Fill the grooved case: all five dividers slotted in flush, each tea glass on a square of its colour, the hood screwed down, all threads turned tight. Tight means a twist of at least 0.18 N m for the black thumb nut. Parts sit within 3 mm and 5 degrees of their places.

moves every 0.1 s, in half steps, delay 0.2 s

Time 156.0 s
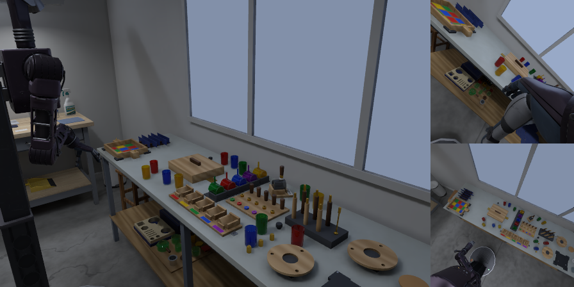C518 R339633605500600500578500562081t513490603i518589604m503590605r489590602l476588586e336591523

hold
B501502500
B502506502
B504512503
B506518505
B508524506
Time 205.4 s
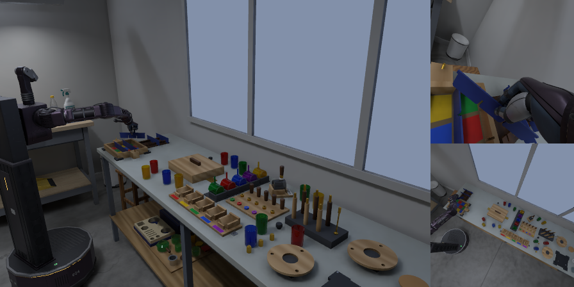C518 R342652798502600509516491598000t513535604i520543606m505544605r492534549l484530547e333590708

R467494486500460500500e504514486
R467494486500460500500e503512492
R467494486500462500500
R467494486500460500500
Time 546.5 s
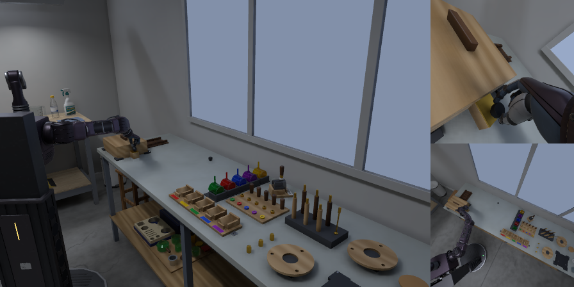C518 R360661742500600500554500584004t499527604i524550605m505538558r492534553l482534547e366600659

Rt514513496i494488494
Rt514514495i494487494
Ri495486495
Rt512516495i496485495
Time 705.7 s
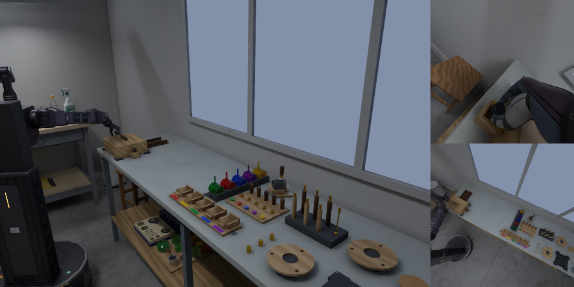C518 R307662814500600500577500564013t512521604i513557605m505537562r492534555l482533550e303605733

R496496498500536500500t503518494i503482494m500500497l501501498
R498496498500534500500m500500497r500500498
R498496498500532500500t505517495r500500498l500500498
R498496498500530498500t507517495m500500497r500500498l500500498
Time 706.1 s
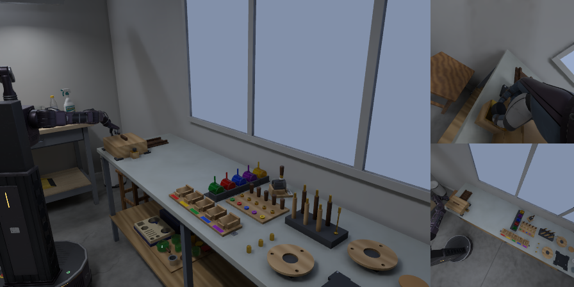C518 R307662814500600499590501543011t510523604i515556605m505537559r492534552l483533547e295606737

R498498498500526498500
R498496496500522500500t509517495m500500498r500500498l500500498
R498496496502518500500m500500498r499500498
R496498496500516500500t511518495l500501498
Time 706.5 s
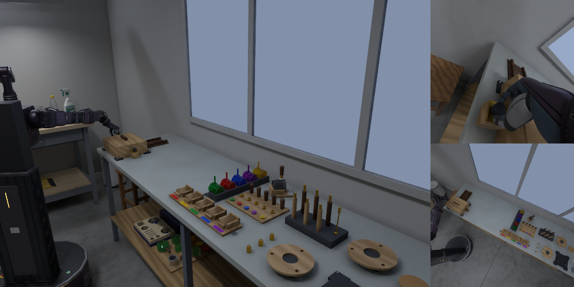C518 R307662814500600499597500525011t508523604i515556605m505537555r492534550l482533545e286606741

R496496496
Rt513518494i500483494m500501499r500501499
hold
hold
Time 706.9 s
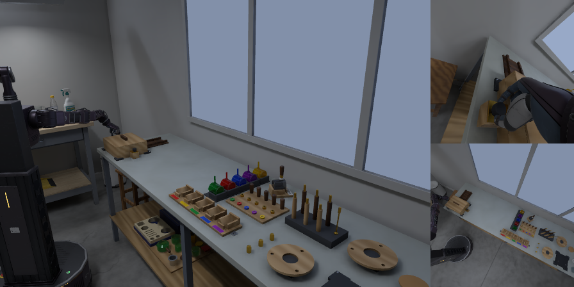C518 R307662814500600499599501517010t508524604i516556605m506537554r491534548l482534543e280606742

Rt504509498i500491498
Rt496500500i501500500m500499500r500499500
Rt496497500i501502500
Rt497496500i501504500
R500496496t498495500i500504500
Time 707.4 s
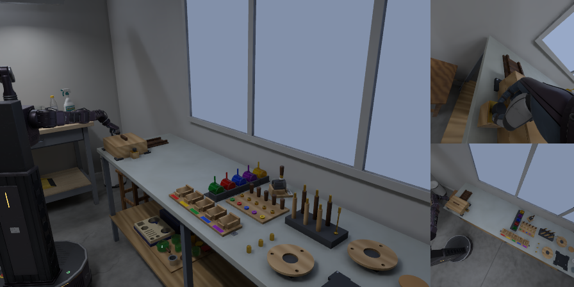C518 R306662814500600499599501517012t510523604i516557605m505537553r492534548l482534543e280606742

hold
Rt501496500i499501500m500500503r500500502l500499502
Rt503497500i498501500m500500505r500501504l500499504
Rt504498500i498501500m500501506r500500504
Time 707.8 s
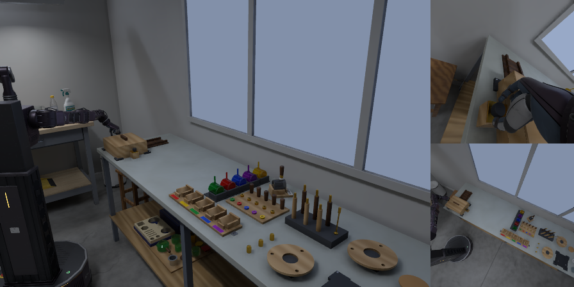C518 R307662814500600499599501516019t508518604i516561605m506537553r492534548l482534543e279606742

Ri498501500m500500505
Rm500500504r500501503l500500501
R498490496i499501500r500501503l500500501
R498478498m500500502l500500501
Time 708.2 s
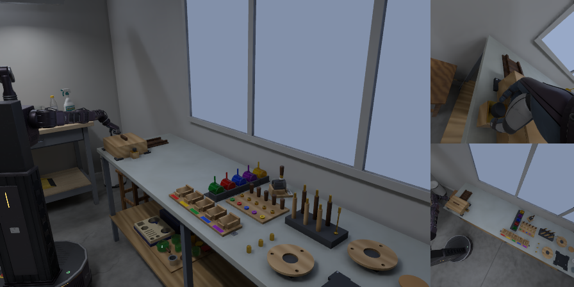C518 R307662814500600499599501516021t512516604i514562605m505537560r492534552l482533547e279606742

R498458500502500500500l500500501e528466499
R496440498r500499501l500500501e530442503
R499428494l500500501e528430501
R499422494l501499502
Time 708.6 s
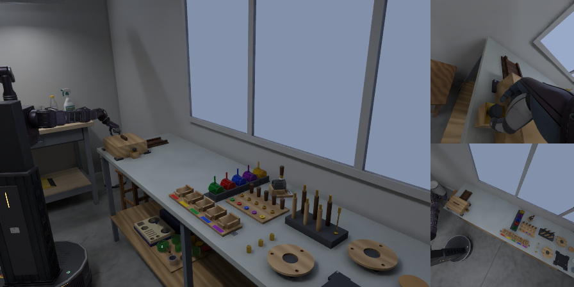C518 R306656814500600500599500517022t512516604i513563605m505537562r492535555l482533548e285599742

R498422496
R500422498
R498430498
R498448498
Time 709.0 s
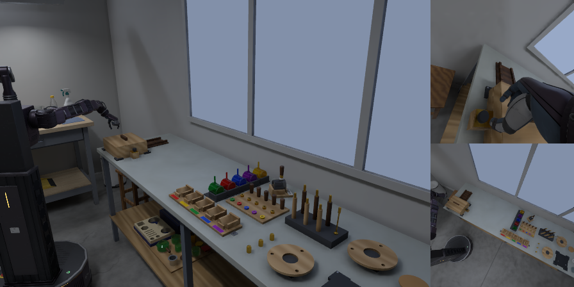C518 R307641814500600500599500516022t512516604i513563605m505537562r492534555l482532550e288586741

R498468498
hold
hold
hold
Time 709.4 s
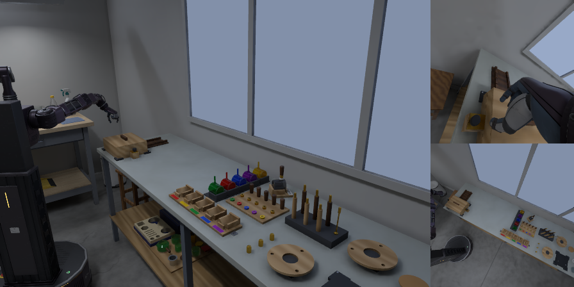C518 R307632814499600500599501516022t512516604i513563605m505537562r492534555l482532550e286581741

hold
hold
hold
hold
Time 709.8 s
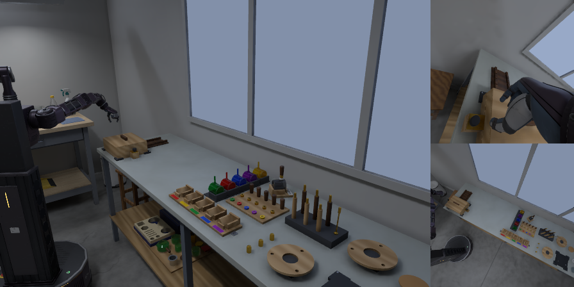C518 R307632814499600500599501516022t512516604i513563605m505537562r492534555l482532550e286581741

hold
hold
hold
hold
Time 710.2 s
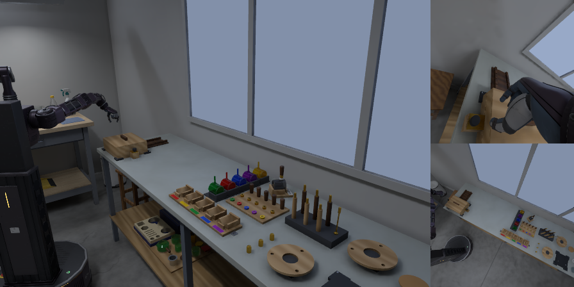C518 R307632814499600500599501516022t512516604i513563605m505537562r492534555l482532550e286581741

done
